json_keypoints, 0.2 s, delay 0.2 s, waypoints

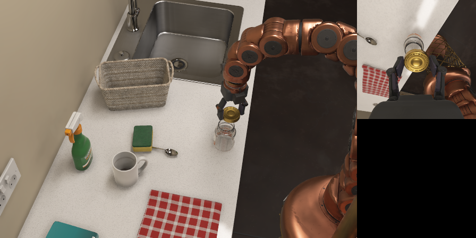R 452 174 162, 1 -1 -100, -27 -96 1, 60. Camera -269 870 1263, 54 -37 -76, -55 -84 2
{"arm": {"points": [450.7, 175.7, 282.0, 462.5, 212.9, 161.7, 440.9, 135.8, 162.4]}}

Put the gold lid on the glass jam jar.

{"arm": {"points": [441.2, 184.6, 281.9, 451.2, 219.0, 162.1, 431.5, 151.2, 161.8]}}
